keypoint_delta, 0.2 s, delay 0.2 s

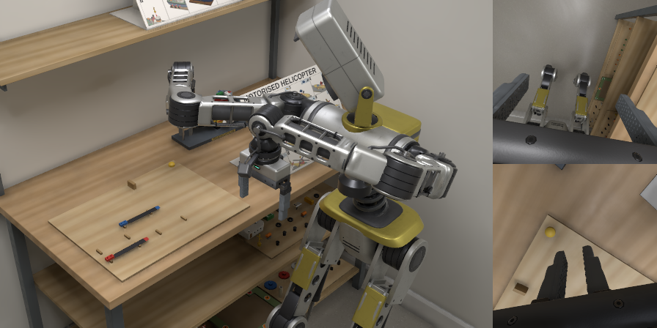R -175 1058 1849, 1 100 1, 100 -2 4, 21. L 54 878 1215, 0 100 0, -71 0 70, 110. Base. Camera 1200, 1 54 84, 100 -2 0

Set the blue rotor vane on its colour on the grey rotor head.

R450521395498499507496500485 L500500500
